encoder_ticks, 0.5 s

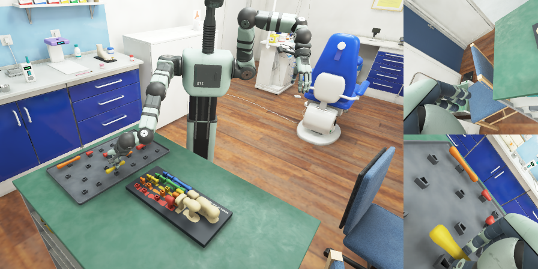R joints 90 6 -4 36 65 -61 68, 526 -421 54, 0 -1 -100, -66 -75 0, 1, tips 13 30 105, 13 49 105, 5 37 53, -8 34 48. L joints 158 -16 -69 106 -70 -25 1, 436 352 428, 0 0 -100, -100 0 0, 81, tips 13 10 103, 18 -89 104, 3 -89 105, -11 -90 102. Torso joints 829. Base. Camera 1403 -106 796, -84 6 -54, 4 100 5
3070,2112,2005,2454,2790,1355,2824,1,13,30,105,13,49,105,5,37,53,-8,34,48,3844,1867,1259,3258,1246,1763,2055,81,13,10,103,18,-89,104,3,-89,105,-11,-90,102,829,0,0,2048

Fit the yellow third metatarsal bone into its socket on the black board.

3256,2111,2141,2703,2801,1582,2750,0,14,41,102,15,39,102,5,38,53,-8,35,47,3843,1867,1259,3258,1246,1763,2056,81,13,10,103,18,-89,104,3,-89,105,-11,-90,102,829,0,0,2048
